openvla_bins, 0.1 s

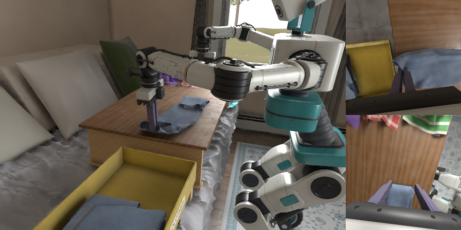R 144 -167 1283, -4 95 32, 95 14 -28, 79. L -71 41 895, 3 86 51, 31 -49 81, 8. Base. Camera 1184, 2 -92 -39

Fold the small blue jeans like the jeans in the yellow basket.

127 126 128 126 127 129 157 123 131 118 128 128 128 11 128 128 128
